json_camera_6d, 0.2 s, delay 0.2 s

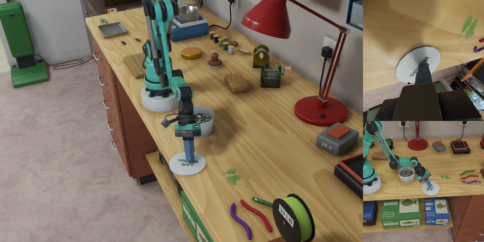R 24 101 1178, 9 99 6, 62 -1 -78, 0. Camera 1632, -7 -83 -55
{"arm": {"position": [0.024, 0.101, 1.178], "rotation": [0.776, -0.107, 0.621, 0.624, -0.011, -0.782], "gripper": 0.000}}

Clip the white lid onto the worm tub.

{"arm": {"position": [0.033, 0.123, 1.152], "rotation": [0.777, -0.108, 0.620, 0.622, -0.009, -0.783], "gripper": 0.000}}
